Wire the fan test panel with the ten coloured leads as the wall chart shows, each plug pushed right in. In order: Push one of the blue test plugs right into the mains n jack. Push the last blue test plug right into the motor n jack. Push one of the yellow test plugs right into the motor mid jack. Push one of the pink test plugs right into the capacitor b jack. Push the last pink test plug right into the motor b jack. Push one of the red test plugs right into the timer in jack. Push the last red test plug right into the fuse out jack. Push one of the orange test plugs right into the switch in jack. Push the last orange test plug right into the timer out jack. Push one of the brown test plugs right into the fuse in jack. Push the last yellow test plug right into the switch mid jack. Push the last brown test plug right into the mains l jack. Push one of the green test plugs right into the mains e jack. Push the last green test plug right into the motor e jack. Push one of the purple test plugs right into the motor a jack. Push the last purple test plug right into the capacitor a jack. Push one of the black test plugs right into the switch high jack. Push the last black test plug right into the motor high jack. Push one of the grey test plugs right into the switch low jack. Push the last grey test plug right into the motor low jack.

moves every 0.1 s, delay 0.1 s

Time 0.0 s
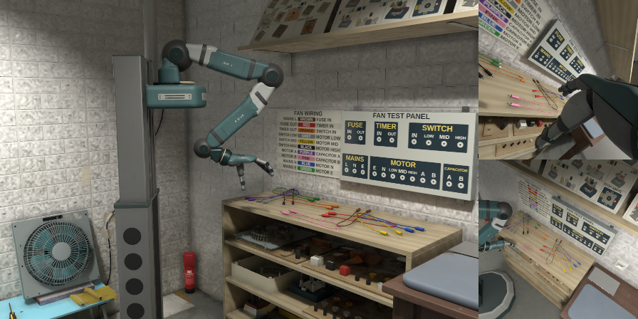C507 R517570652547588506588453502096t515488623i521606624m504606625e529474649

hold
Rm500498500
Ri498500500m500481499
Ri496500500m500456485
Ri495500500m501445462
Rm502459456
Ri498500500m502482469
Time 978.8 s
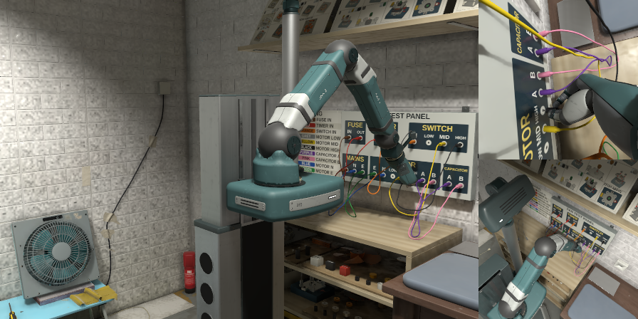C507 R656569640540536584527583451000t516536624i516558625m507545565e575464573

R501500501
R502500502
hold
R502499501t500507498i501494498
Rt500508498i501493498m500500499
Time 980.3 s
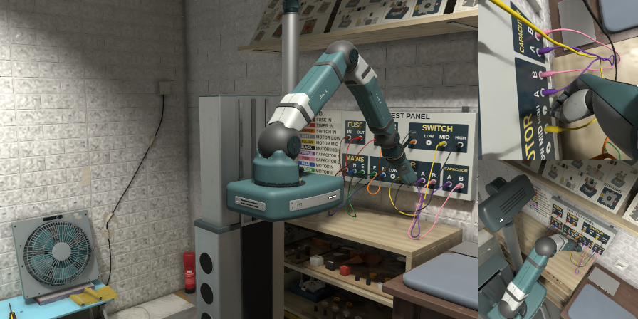C507 R657569641540536584527583451000t515541624i516557625m506543571e575465573

Rt500504500
Rt500504500
Rt500503500
Rt500501500i500497499
Rt501504498i501492498m500500499
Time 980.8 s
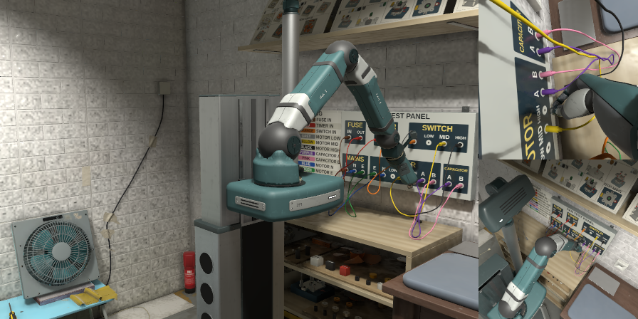C507 R657569641540536584527583451000t515545624i516559626m506544574e575465574

Rt501508496i502488496m500500497
Rt501510496i502488496
Rt501510496m500500497
R496500496t501508497i501491497
R487500489t500499499i500498499m500500501
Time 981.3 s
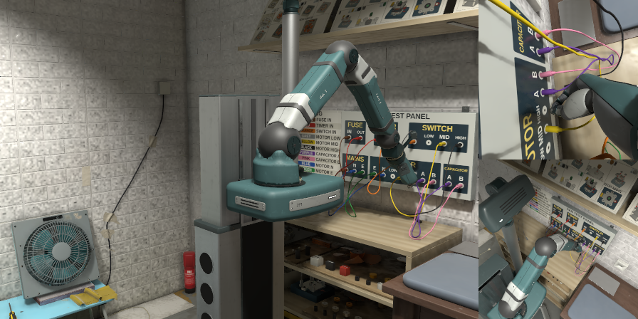C507 R657569641540536584527583451000t515545624i516555625m506544570e575465573

R478499481t500488500i499506500m500500502
R471499476t500484500i499510500m500499503
R471500476t500486501m500500502
R475500479m500500502
R482500485
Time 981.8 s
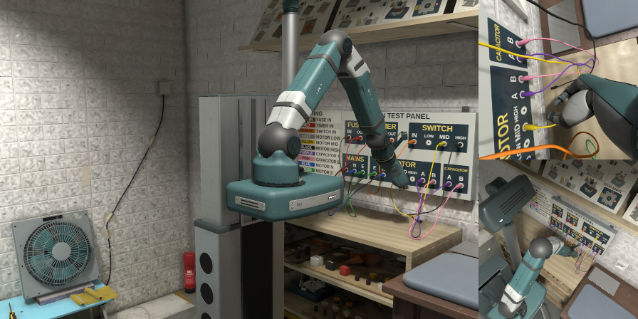C507 R644569630541536584528583451008t515530624i515564625m506543573e570458569

R491500493t500499500
hold
hold
hold
R494499491499498498500t500503500i500499500
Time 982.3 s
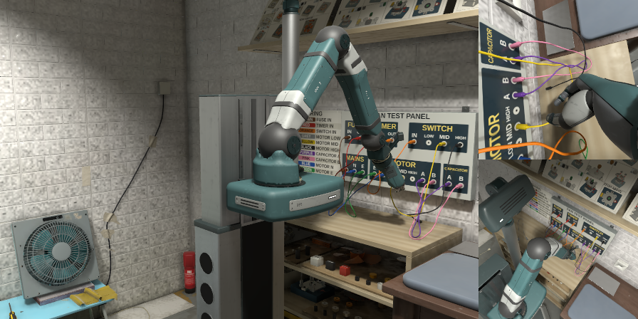C507 R641569627541536584527583451011t515528624i515565625m506544574e567456567

R487499480498497496500t501508498i501494498m500500498
R479498469496495494500t500504499i500498499m500500499
R476497462495494493500t500498501i500501501m500500501
R478497454493494491500t499496501i499503502m500500501
R483498449490493490500
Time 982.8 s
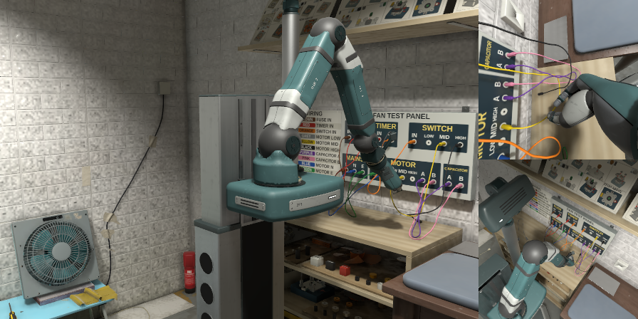C507 R632568612537538585540576448007t515531624i516564625m506543574e563451561

R493498446488493489500
R504498446486494489500t500499500
R513499446484495491500
R520499447483496492500
R527499448484497493500
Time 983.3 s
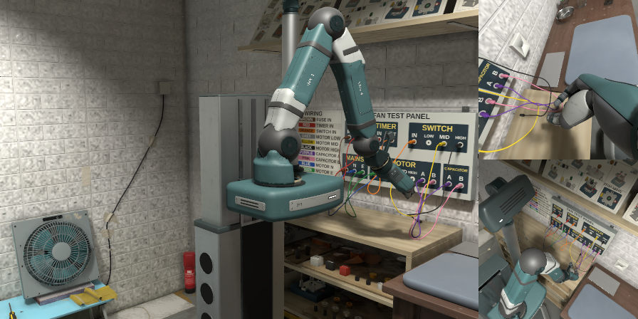C507 R631567584536552577558552438009t515529624i515564626m506543574e560447549

R532499450484498494500
R536500453485498496500
R539501456486498497500
R539501458487498497500
R537500461488497498500
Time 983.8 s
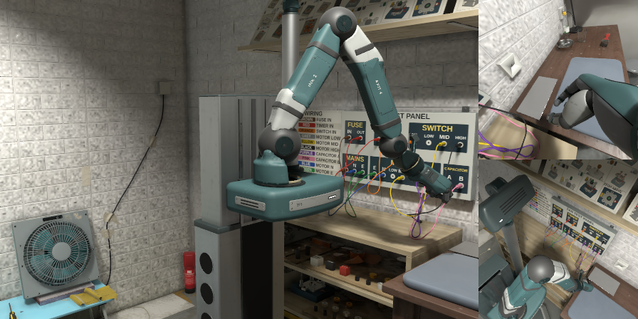C507 R649568560537568563566528430009t515529624i515564626m506543574e565448541

R531500467490497499500
R523501474492498499500
R513500485
hold
hold
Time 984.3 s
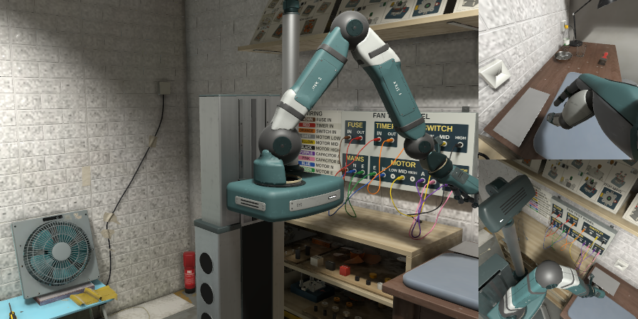C507 R661568547536576554569517430009t515529624i515564626m506543574e572452537

hold
R500500499
hold
B497500500
B490500499
B479500499
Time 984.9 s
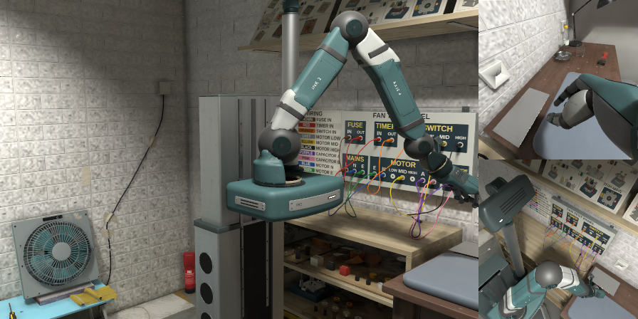C507 R661568547537576554569517429009t515529624i515564626m506543574e572452537

B468500498
B458500498
B450500497
B443500496
B438500496
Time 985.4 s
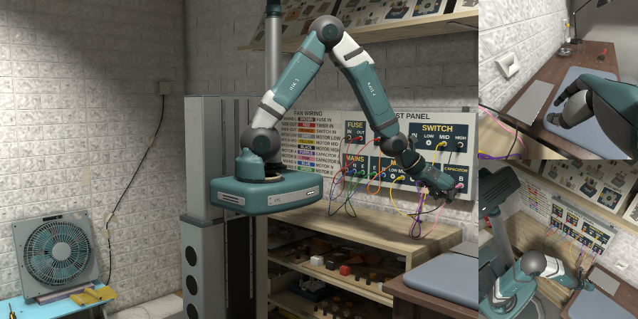C507 R647568562537576554568517429009t515529624i515564626m506543574e559452550

B434500496
B433500496
B435500496
B438500496
B442500496
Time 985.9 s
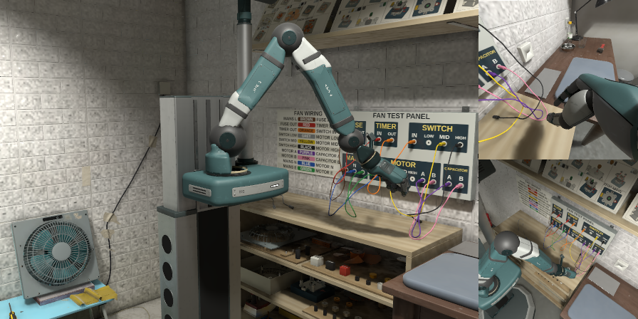C507 R624568587538576553567517428009t515529624i515564626m506543574e537452577

B448500497
B456500498
B466500498
B476500498
B488500499
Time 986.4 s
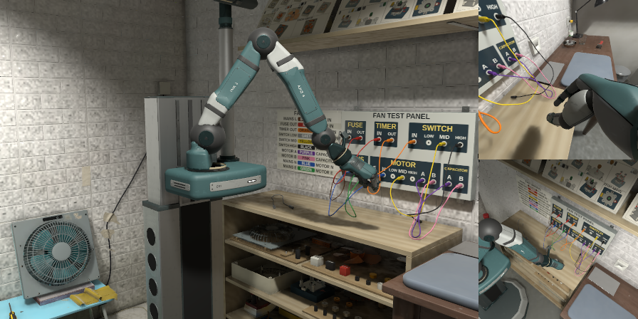C507 R608568605538576553566517427009t515529624i515564626m506543574e520452596

hold
hold
hold
hold
hold
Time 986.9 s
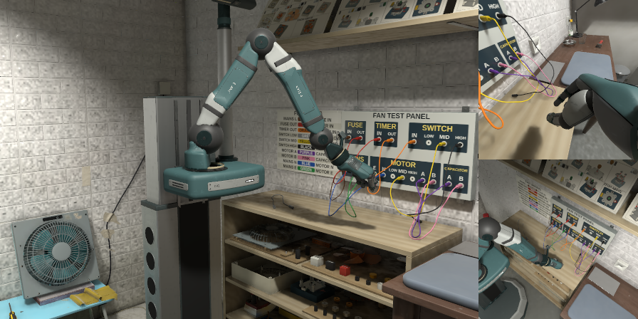C507 R607568606538576553566517427009t515529624i515564626m506543574e518452598

hold
R508502505503502499500
R517505510507505498500
R523508514509506498500
R526508515510506498500
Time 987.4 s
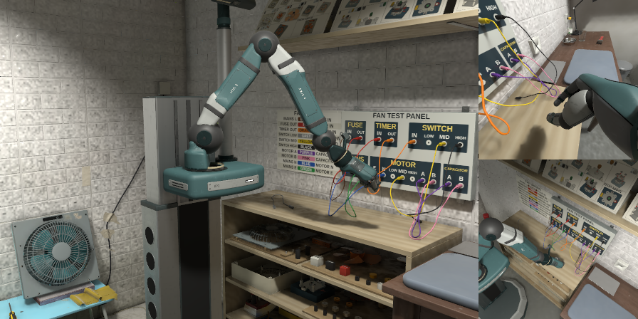C507 R612570609542571556563521426009t515529624i515564626m506543574e521454599

R526508515511507497500
R527509516510506497500
R527511516509505498500
R527513515507504498500
R526515515506502498500
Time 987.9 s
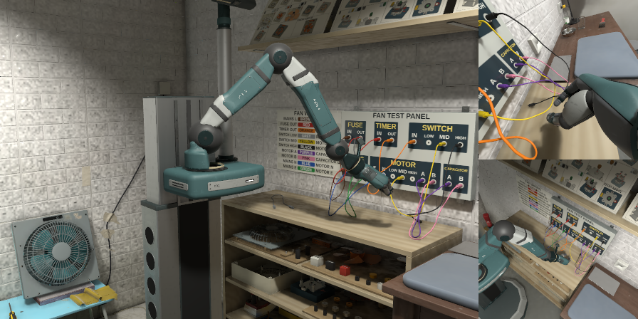C507 R627575618551559563556532424009t515529624i515564626m506543574e532463603

R526516514505502498500
R526518513
R525520511501499499500
R524522510
R524522510500499500500
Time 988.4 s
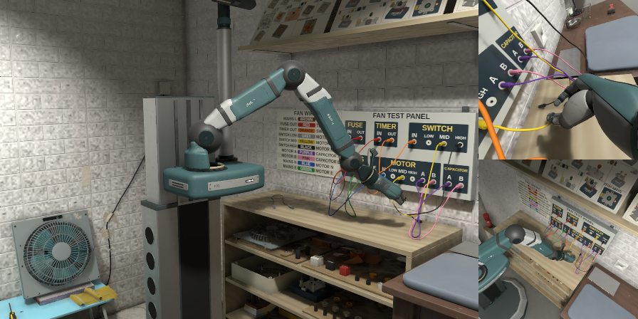C507 R642584625553554566556536426009t515529624i515564626m506543574e543476606

R524522511500498500500
R523521512
R522520511500499499500
R520518509500499499500
R516514505497498503500
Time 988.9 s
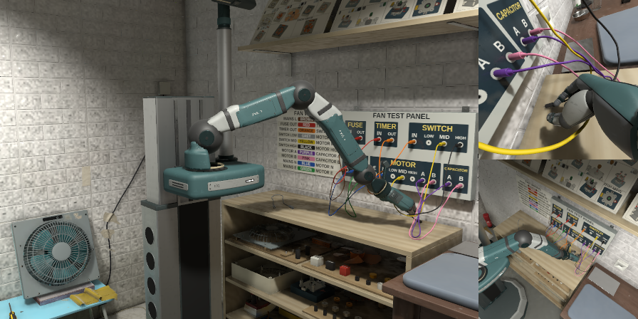C507 R655596632551554567559536427009t515529624i515564626m506543574e551492610

R513510502495496506500
R509507501494496505500
R505506500495496502500
R502503500497497500500
hold
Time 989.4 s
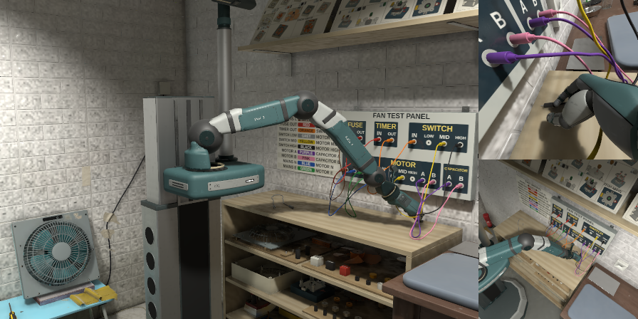C507 R660601633543562566561534428009t515529624i515564626m506543574e554500610

hold
hold
hold
hold
R500500499
hold
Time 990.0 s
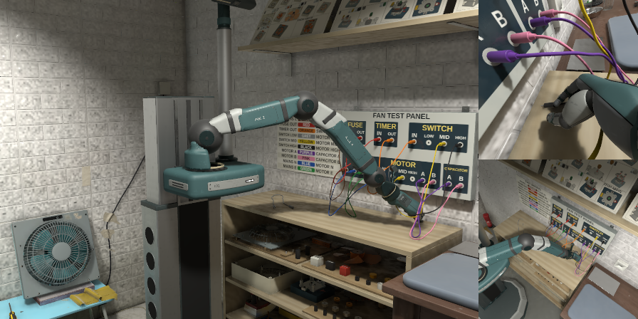C507 R660601633543562566562533429009t515529624i515564626m506543574e554500610

hold
hold
hold
R502501500498498499500
R504502500496496497500
R505503500495495497500
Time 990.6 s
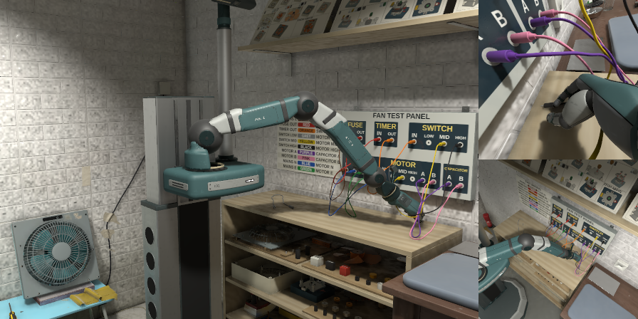C507 R660601633542563565563532429009t515529624i515564626m506543574e554501610

R505503500495495497500
R505502500495495497500
R504503500495496497500
R505503500495496497500
R505503501495495497500i500501500
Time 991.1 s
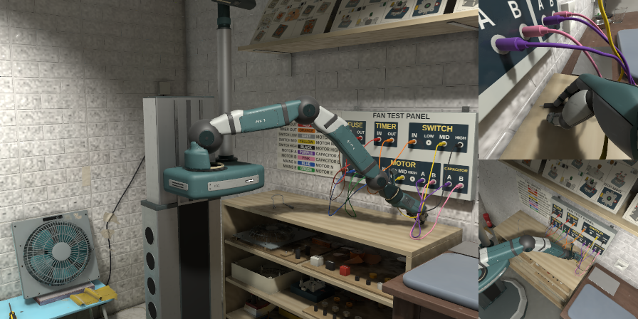C507 R663603633540567563570522432009t515529624i515564626m506543574e555504610

R504504501495495497500
R503505500495496496500
R503505499495496496500
R503505500495496497500i499502500
R503504500495496497500i499502500
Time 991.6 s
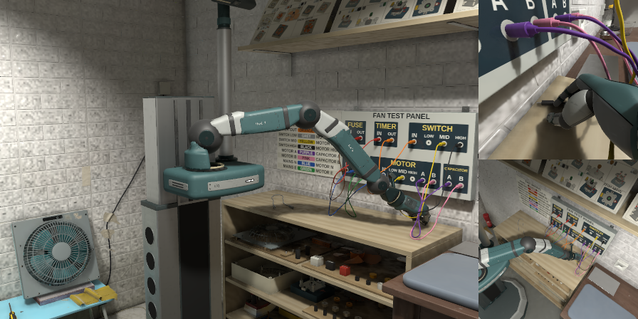C507 R665605633539570560577510437009t515529624i516564625m506543574e556508610

R502503500496497497500i500501500
hold
hold
hold
R500501500t500498500i499505500
R501496501500500500500
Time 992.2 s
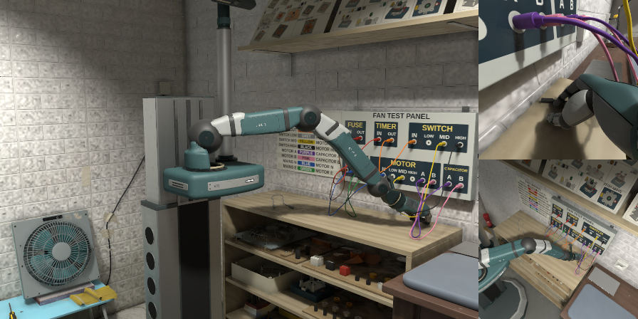C507 R666607633539572557580504440009t515529624i516563625m506544574e557510610

R503490501500500498500i498506501
R507490500502501496500i499502501
R510494498503502496500i500499500
R510499498504503495500
R509500498504503495500
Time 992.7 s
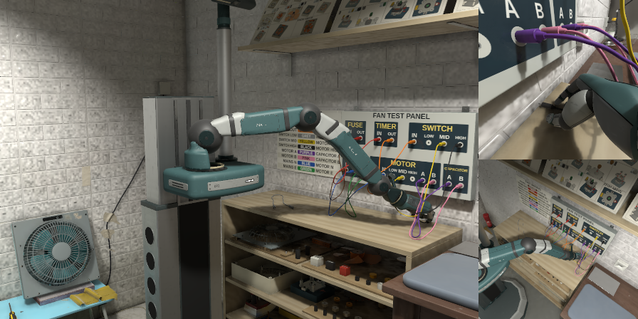C507 R668603633543569558579502439013t515528624i515568626m506544574e557510610

R506502499504502495500
R504501500504502496500
R502501500502501498500
hold
hold
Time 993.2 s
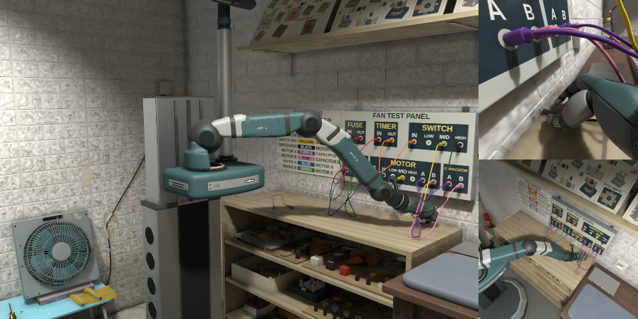C507 R672604633550562561577500436012t515528624i515567625m506544574e557515610

hold
R502503503501500499500
R504507505503501498500
R503509504
R501509502501500499500
hold
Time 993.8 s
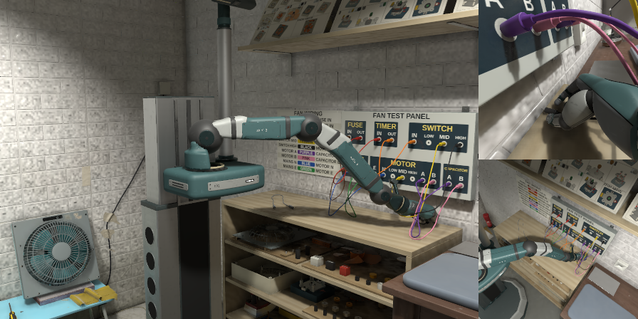C507 R673606634551559562577501436012t515528624i515567625m506544574e558519610

R500502500
hold
hold
Rt499504500i500496500
hold
Rt499505500i500496500
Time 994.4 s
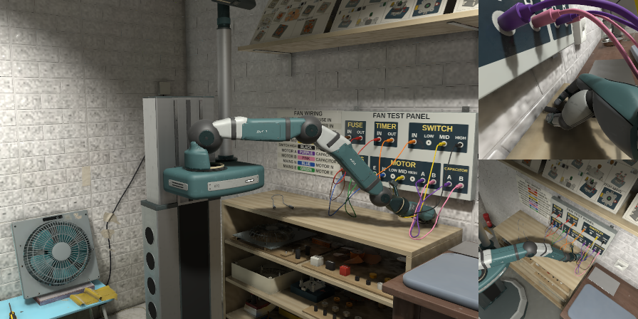C507 R673607634552559562577500436010t516529624i515565625m506544574e558520610

Rt499504500i500495500
Rt499504500i500495500
Rt499505500i500495500
Rt499505500i501494500
Rt499505500i501494500
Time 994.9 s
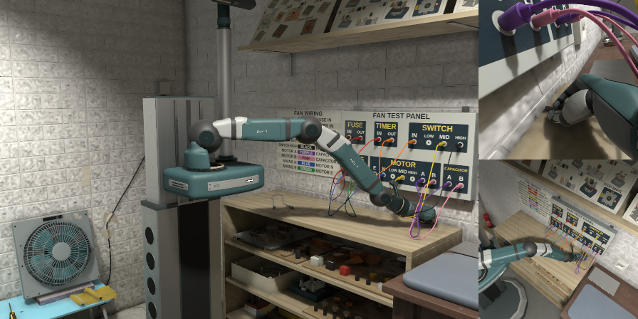C507 R673607634552559562577500436002t516534625i516560626m506544574e558520610

Rt499503499i500496499
Rt499508497i501491497m500500498
Rt500514494i502486494m500500497
Rt500515494m500500497
Rt500516494i502485494m500500497
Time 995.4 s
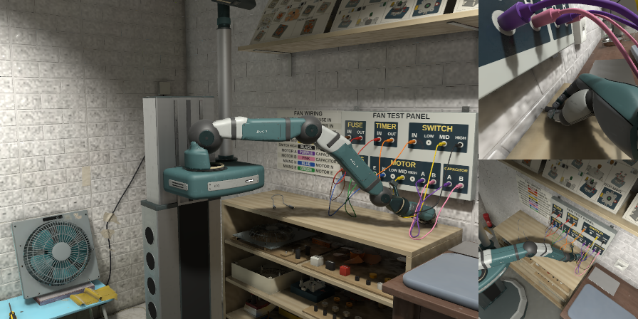C507 R673607634552559562577500436000t516536624i516557626m506544572e558520610

Rt500516495m500500497
Rm500500497
hold
Ri503485495m500500497
R497498498
R492493495500501502500
R486490494501501504500t501512496i502486495m500500497
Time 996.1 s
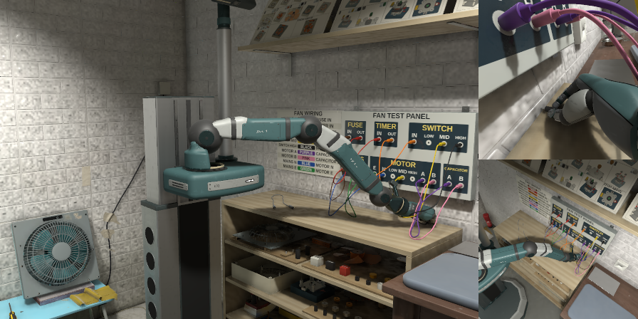C507 R673607634552559562577500436000t516537624i517557626m506544567e558519610

R482489495502502505500t502508498i500491497
R485492497502501505500t502506498i500492497m500501498
R493496499
R498499500500500501500
Rt502508498i501493498
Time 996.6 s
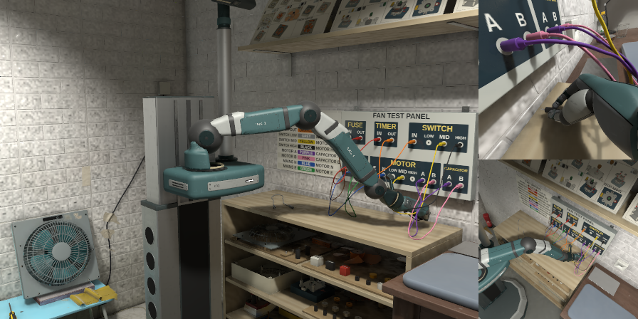C507 R666603632549561562575507434000t515535625i516557626m506545564e556508609

hold
Rm500500501
hold
hold
R496499501501501503500
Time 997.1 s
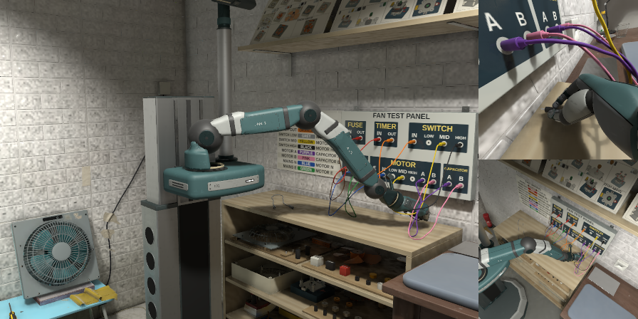C507 R666603632549561562575507434000t516536625i516558626m506545564e556508609

R492498501502502507500
R490496501504503508500
R489495501505504508500
R489495501507505507500
R490495500508507505500
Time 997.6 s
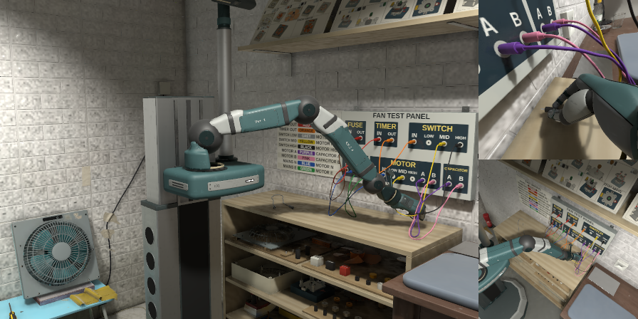C507 R662602633545563564571519432000t516536625i516558626m506545564e555503610

R491493500508507504500
R489492499508507503500
R484488496507506501500
R480484492506505500500
R478480489504504500500t500508498i501492497
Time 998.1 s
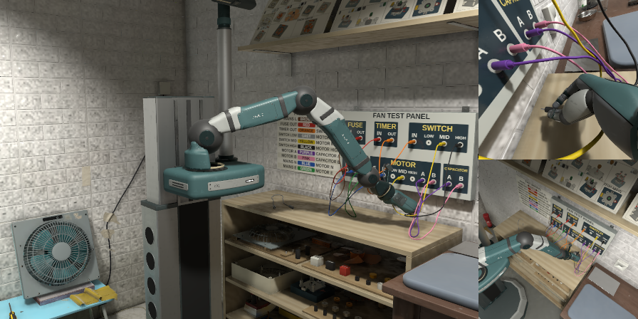C507 R656597632549556567560533428000t516536625i516558626m506545564e552495610

R478478488502503500500t500509497i502491497m500500499
R479478490502503499500t500510497i502489497
R480478492504504499500t501512496i502488496
R483477495506505499500t501513496i502486495m500500499
R487475499508506499500t502515495i502485494
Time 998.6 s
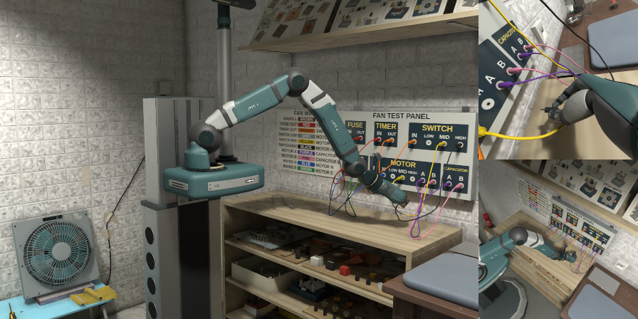C507 R644585626555551566555537426000t515536624i516557626m506545564e545480607

R494477505510506498500t502513496i502487495
R501481511510506498500t502509497i501492497
R508485517510504498500t502508498i501493498
R514488521510503498500t501508498
R518492521507501499500i501492497m500500501
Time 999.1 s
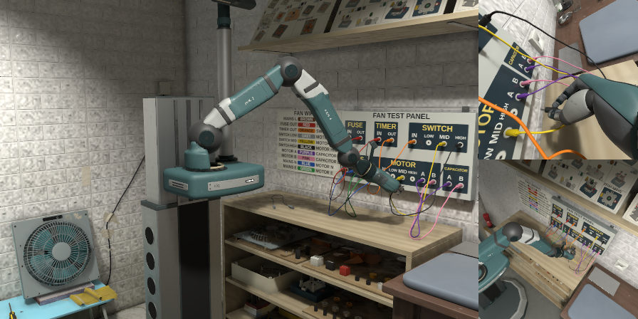C507 R643574630563537568549548428000t515536624i516557626m506545563e540473608

R520496520
R517499515501499500500
R512499511
R506499506500499499500
hold
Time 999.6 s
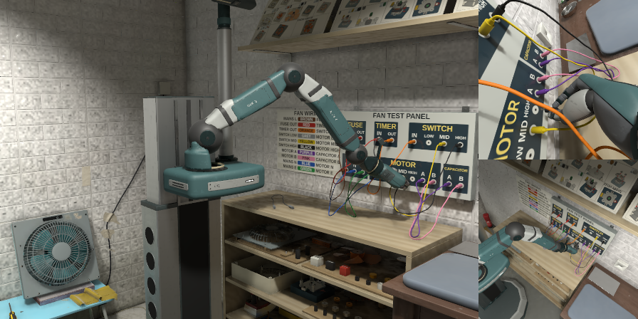C507 R652571639564532570549553431000t515536625i516557626m506545564e543477612

R500500500500500500500
hold
hold
R500498499497499502500
R502496499494497504500
R503494499493496505500
